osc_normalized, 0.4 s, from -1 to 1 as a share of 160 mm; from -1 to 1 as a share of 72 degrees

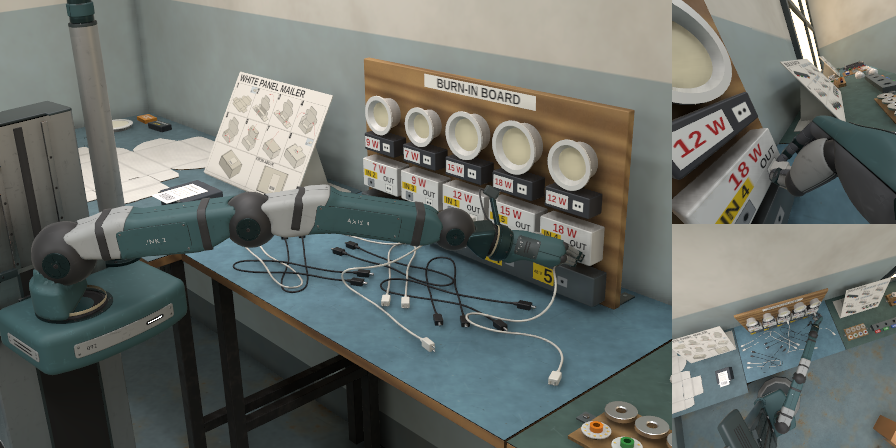R 685 664 110, 9 88 -47, 100 -8 4, 1, tips 15 37 123, 15 61 125, 6 45 63. Base. Camera 1457 -674 802, -67 64 -38, 71 70 -5

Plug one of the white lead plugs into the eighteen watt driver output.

[-0.011, 0.016, 0.002, 0.003, 0.000, 0.001, 1.00, 0.000, 0.000, 0.000, 0.000, 0.000, 0.000, 0.000, 0.000, 0.000, 0.000, 0.000, 0.000]
